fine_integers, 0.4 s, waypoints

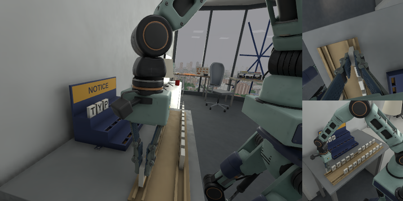R 451 281 72, -1 2 -100, 100 -2 -1, 11. Base. Camera 392 544 312, 18 -94 -28, -98 -21 6
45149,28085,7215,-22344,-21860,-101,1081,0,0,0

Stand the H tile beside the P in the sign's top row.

47137,25773,14143,-22345,-21851,-56,0,-13,3,-1
